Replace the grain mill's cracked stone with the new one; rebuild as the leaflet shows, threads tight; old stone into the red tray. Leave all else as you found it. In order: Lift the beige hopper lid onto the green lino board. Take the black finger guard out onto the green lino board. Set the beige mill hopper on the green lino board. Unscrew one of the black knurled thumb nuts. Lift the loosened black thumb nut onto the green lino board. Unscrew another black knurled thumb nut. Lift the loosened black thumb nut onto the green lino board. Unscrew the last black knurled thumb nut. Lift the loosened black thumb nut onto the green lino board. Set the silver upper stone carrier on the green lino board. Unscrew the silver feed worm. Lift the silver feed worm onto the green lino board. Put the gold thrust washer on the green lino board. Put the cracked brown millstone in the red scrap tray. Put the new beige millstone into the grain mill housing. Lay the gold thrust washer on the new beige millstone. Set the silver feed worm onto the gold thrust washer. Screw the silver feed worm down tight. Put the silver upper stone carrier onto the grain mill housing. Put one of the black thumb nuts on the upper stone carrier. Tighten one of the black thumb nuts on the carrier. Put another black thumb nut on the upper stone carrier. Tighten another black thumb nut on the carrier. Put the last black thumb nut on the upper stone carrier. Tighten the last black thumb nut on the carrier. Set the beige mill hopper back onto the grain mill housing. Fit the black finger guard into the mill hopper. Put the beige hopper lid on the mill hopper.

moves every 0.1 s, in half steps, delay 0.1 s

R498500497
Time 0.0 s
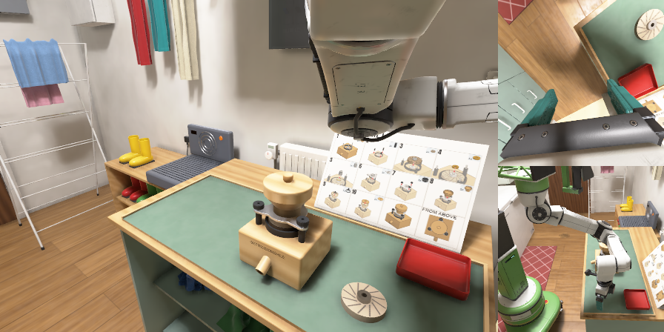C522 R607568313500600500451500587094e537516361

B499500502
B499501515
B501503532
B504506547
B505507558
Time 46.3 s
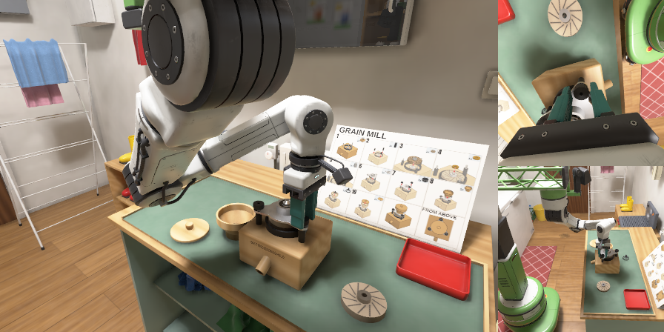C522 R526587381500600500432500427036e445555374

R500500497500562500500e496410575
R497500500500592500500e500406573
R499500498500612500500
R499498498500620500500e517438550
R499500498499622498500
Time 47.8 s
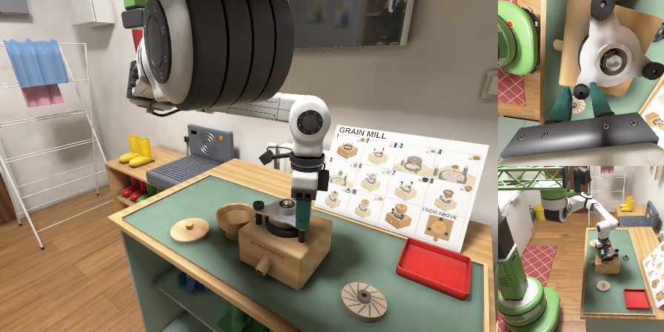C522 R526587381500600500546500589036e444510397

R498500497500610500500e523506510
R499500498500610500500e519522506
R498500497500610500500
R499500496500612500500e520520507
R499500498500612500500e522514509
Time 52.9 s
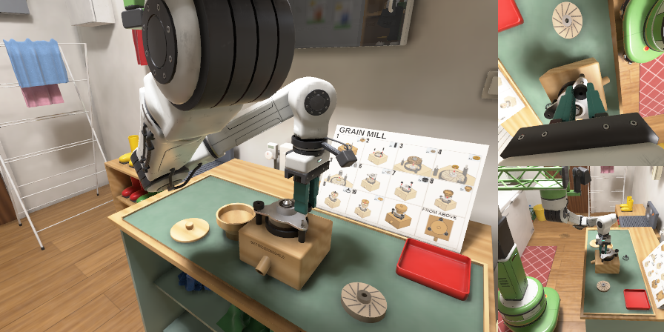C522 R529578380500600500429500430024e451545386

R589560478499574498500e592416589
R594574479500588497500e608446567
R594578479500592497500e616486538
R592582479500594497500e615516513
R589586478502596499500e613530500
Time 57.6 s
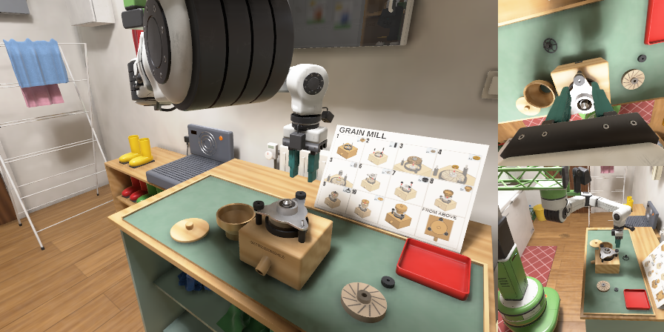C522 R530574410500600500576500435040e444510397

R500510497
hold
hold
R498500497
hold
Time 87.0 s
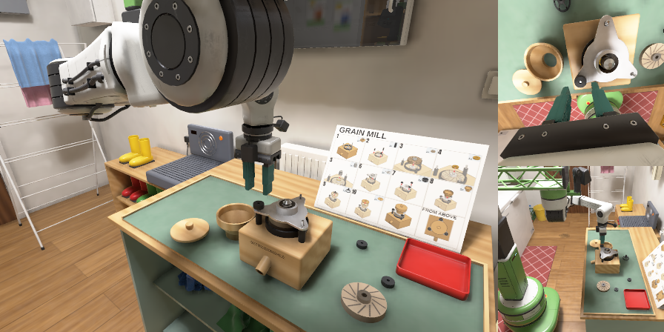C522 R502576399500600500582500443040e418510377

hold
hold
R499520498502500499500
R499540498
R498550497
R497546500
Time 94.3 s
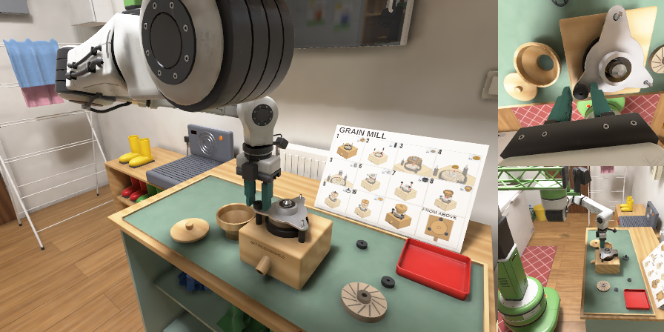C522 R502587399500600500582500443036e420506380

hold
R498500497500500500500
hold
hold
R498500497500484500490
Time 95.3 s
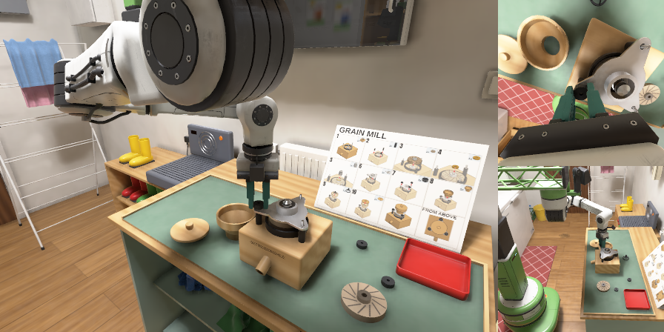C522 R502587399500600500599500512025e419513377

R498500497500376500500
R498500497499376498500
R500500497499376498500
R500500497500376500500
R500500497500378500500
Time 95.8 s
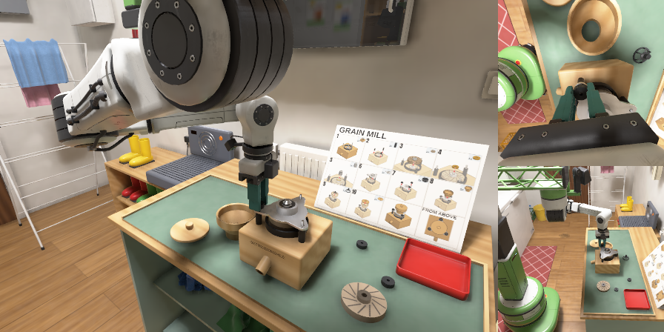C522 R502587399500600500533500594025e419527372

R499500498500378497500
R499500498500378497500
R499500498500378497500
R499500498500378500500
R499500498500378500500
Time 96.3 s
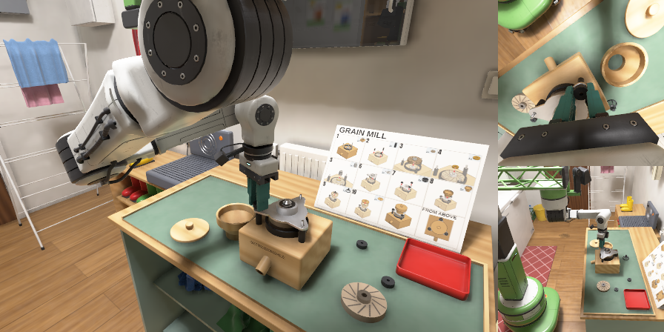C522 R502587399500600500430500572025e423542365

R499500498500378497500e552562499
R499500498502376499500
R499500498502376499500
R499500498500378497500e554548499
R499500498500378497500e536522511
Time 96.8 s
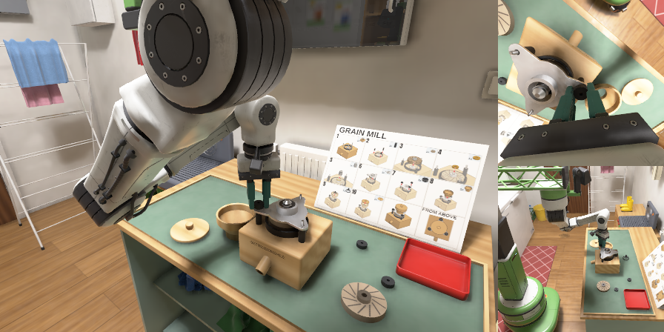C522 R502587399499600500405500469025e432557358

R499500498500378497500e524506519
R499500498500388497500e516496525
R499500498502406499500e507482532
R499500498502436499510e505480534
R499500498502470499500
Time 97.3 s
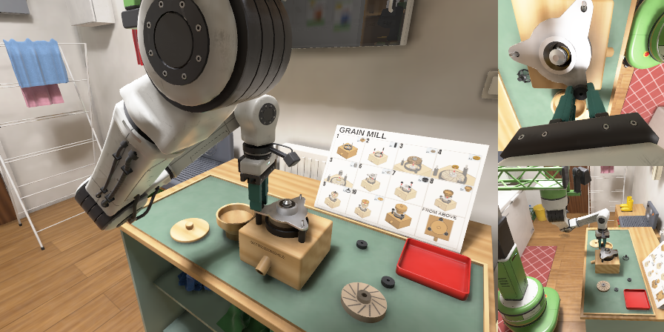C522 R502587399500600500465500406025e431555359

hold
hold
hold
R496500498500500500500
hold
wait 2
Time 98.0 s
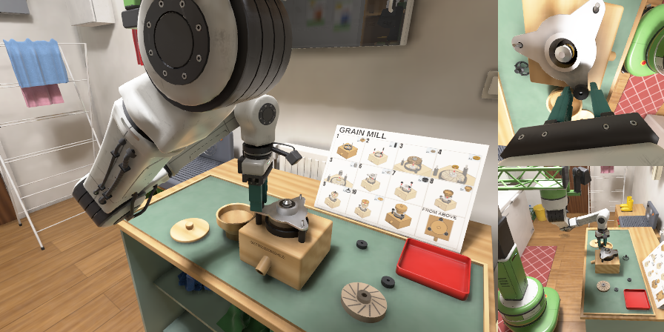C522 R502587399500600500469500405035e430555359

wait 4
R499502498500530500500e492454549
R499502498500564500500e473412570
R494500499500594500500e477410570
R496500498500612500500
R499500498500620500500e505446554
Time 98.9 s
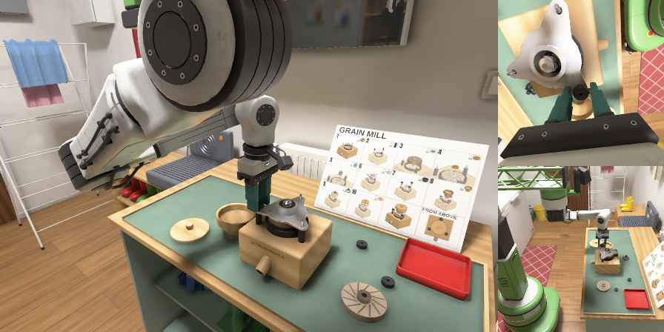C522 R502587399499600500419500441035e422538367

R499500498499622498500
R497498500499622498500
R496498498500620500500e517452550
R498500497502616499500
R499500498502614499500e526476541
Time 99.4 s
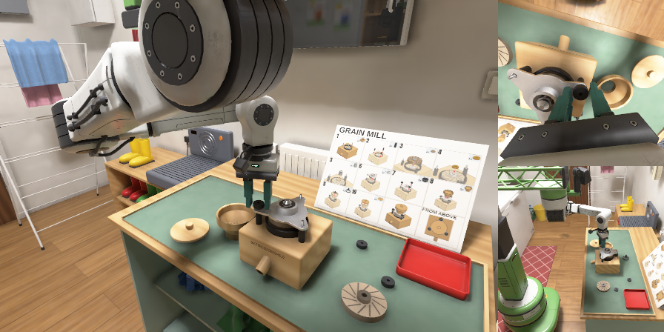C522 R502587399500600500411500545035e419523373

R499500498500616500500
R499500498500618500500
R497500500500620500500
R499500498500622500500
R499500498500622500500
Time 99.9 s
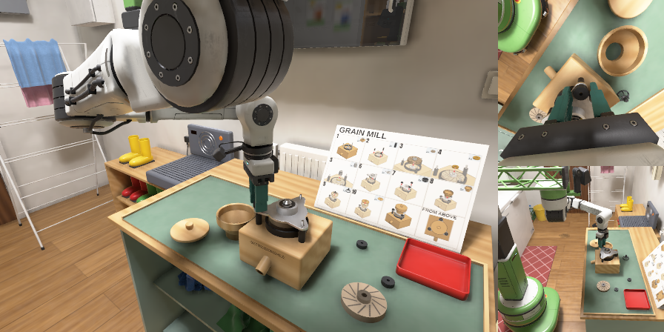C522 R502587399500600500498500600035e419514377

R496500498500622500500e535468544
R496500498502618499500
R499500498502614499500e530502530
R499500498500612500500e528514527
R499500498500614500500e532512529
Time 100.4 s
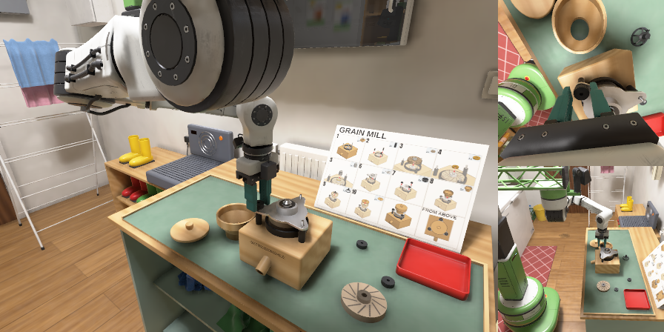C522 R502587399500600500586500550035e420507379

R497500500500614500500e529508528
R499500498500614500500e527526522
R499500498500606500500
R499500498502592499500
R497500500502570499483e529514526
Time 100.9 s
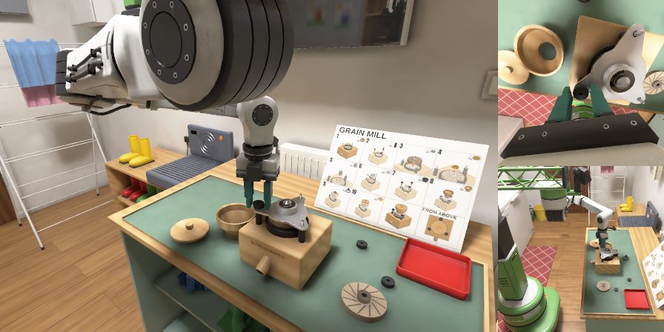C522 R502587399500600500590500457035e420505380

R498500497500536500500
hold
hold
hold
hold
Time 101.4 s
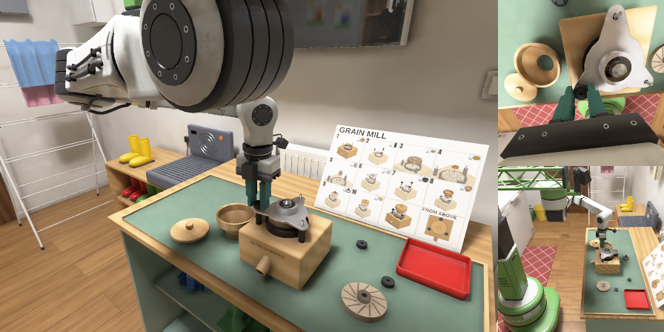C522 R502587399500600500582500443025e420506380

hold
hold
R499500498500490500490
R497500500500462500500
R497500500500428500500
R497500500502400499500
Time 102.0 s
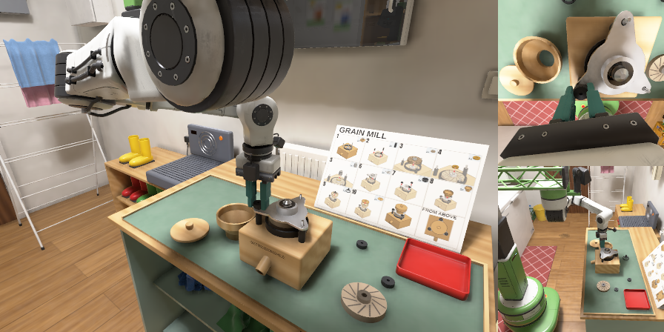C522 R502587399500600500594500467025e419509379

R499500498502386499500
R499500498500380500500
R497500500499378498500
R497500500499378498500
R497500500500378500500
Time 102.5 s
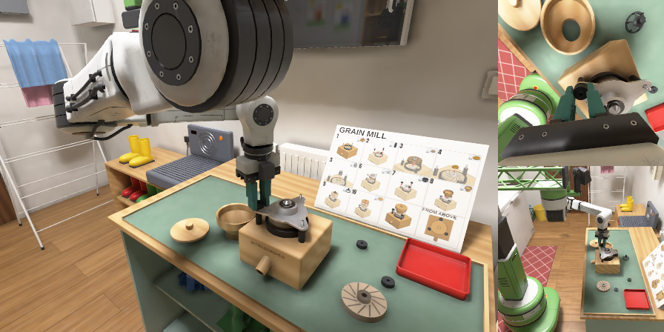C522 R502587399500600500574500568025e419521374

R497500500502378499500
R497500500502378499500
R498500497500378500500
R499500498500378500500
R499500498500378500500e544560505
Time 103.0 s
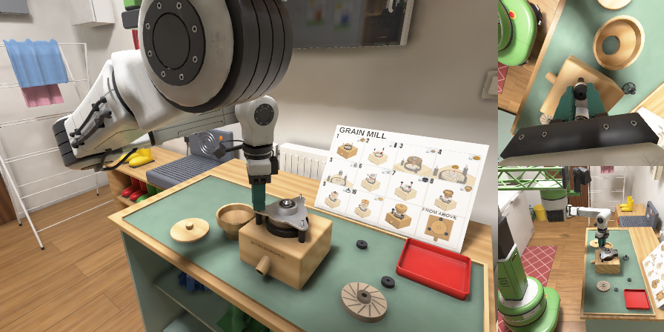C522 R502587399500600500472500596024e421536368

R499500498499378498500
R499500498499378498500
R499500498499378498500
R497500500500378497500e553560498
R497500500500378497500
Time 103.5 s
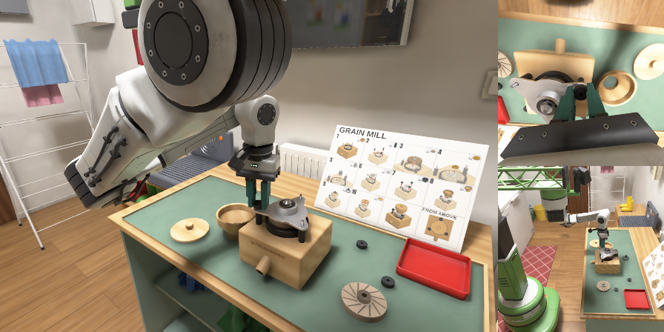C522 R502587399500600500402500517024e428551361

R497500500500378497500e554550499
R497500500499378498500e540528510
R497500500500378500500e527508520
R497500500502384499500e516496525
R497500500502402499500e505482534
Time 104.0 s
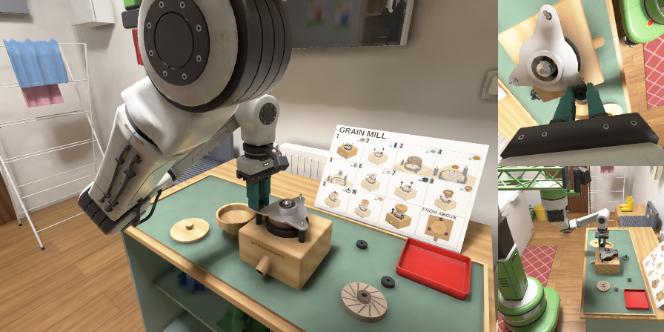C522 R502587399500600500440500420024e432558357

R496500498502428499511e502476536
R496500498502464499500
R496500498500490500500
hold
hold
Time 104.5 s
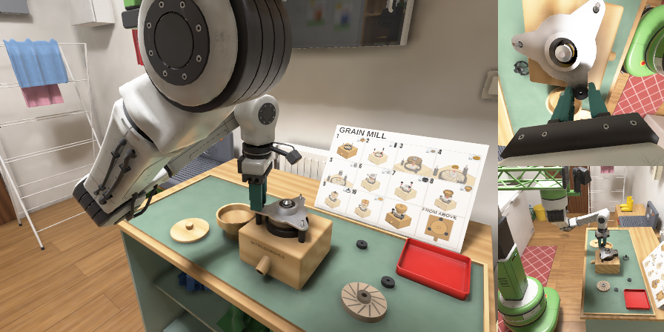C522 R502587399500600500469500405035e430555359

hold
R499500498502512499500e508482534
R499500498502540499500e486440555
R497500500500572500500e476412571
R497500500500598500500
